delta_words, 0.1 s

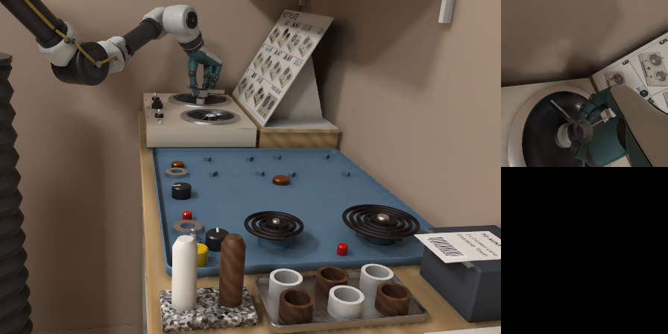R -125 274 1489, 0 100 0, 60 0 80, 29, tips 14 24 124, 24 68 125, 6 69 125, -10 43 56, -22 42 51. Base. Camera 369, 2 32 95, 100 -6 0

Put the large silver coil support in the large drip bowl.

R left 1 down 5 away 1 cw 1 close 15t501509498i499495499m500495499r500500500l500500500 B500500500
